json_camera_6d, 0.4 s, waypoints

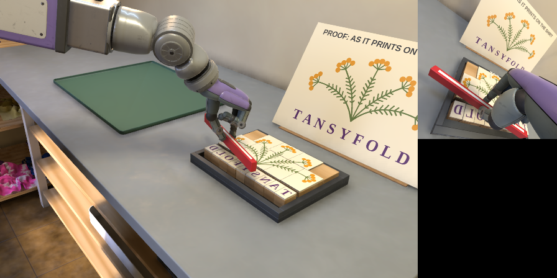R 36 -10 808, -2 89 46, 94 -14 32, 0, tips 15 40 122, 16 61 122, 7 32 71, -8 28 65, -17 31 57. Base. Camera 443, 2 -89 -46
{"arm": {"position": [0.036, -0.010, 0.808], "rotation": [-0.348, -0.438, 0.829, 0.937, -0.140, 0.319], "gripper": 0.000, "thumb": [0.015, 0.040, 0.122], "index": [0.016, 0.061, 0.122], "middle": [0.007, 0.032, 0.071], "ring": [-0.008, 0.028, 0.065], "little": [-0.017, 0.031, 0.057]}, "base": [0.000, 0.000, 0.000]}

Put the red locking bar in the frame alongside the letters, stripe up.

{"arm": {"position": [0.053, 0.026, 0.756], "rotation": [-0.596, -0.374, 0.711, 0.803, -0.261, 0.536], "gripper": 0.000, "thumb": [0.017, 0.053, 0.116], "index": [0.017, 0.052, 0.120], "middle": [0.007, 0.032, 0.071], "ring": [-0.008, 0.028, 0.063], "little": [-0.016, 0.030, 0.058]}, "base": [0.000, 0.000, 0.000]}
